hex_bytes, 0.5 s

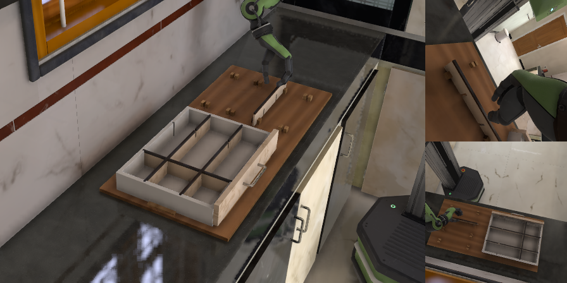R 233 915 1641, -15 91 -40, 97 5 -24, 22, tips 15 28 125, 21 65 125, 4 65 126, -13 66 122. Base. Camera 1017, 3 57 82, 100 -5 0

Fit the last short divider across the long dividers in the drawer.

8F981AA28800800800C5F800800800800800800800800800800800800800800800
